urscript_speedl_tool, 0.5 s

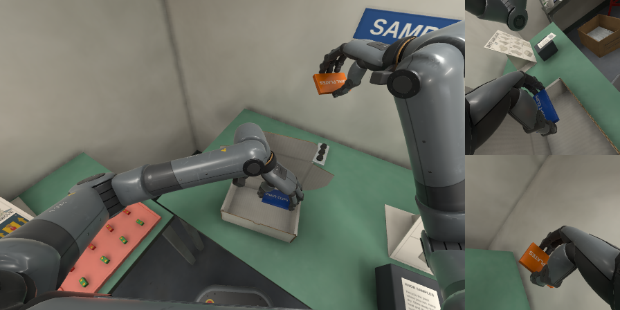R 253 243 446, -12 91 40, -27 -42 87, 51, tips 17 13 124, 27 81 125, 6 79 124, -15 77 121. L 129 512 253, -2 100 1, -94 -2 33, 76, tips 17 -3 124, 28 -94 125, 6 -96 125, -17 -94 121. Base. Head 3 50. Camera 648, 0 77 64, 100 0 0

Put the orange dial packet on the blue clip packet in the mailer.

speedl(in_tool([0.000, 0.000, 0.000, 0.00, 0.00, 0.00]), a=5) # right
rq_move(159) # right
set_thumb([0.000, 0.000, 0.000]) # right
set_index([0.000, 0.000, 0.000]) # right
set_middle([0.000, 0.000, 0.000]) # right
set_ring([0.000, 0.000, 0.000]) # right
speedl(in_tool([-0.013, 0.006, 0.060, 0.02, 0.00, -0.02]), a=5) # left
rq_move(93) # left
set_thumb([0.000, 0.000, 0.000]) # left
set_index([0.000, 0.000, 0.000]) # left
set_middle([0.000, 0.000, 0.000]) # left
set_ring([0.000, 0.000, 0.000]) # left
set_base([0.000, 0.000, 0.000])
set_head([0.00, 0.00])
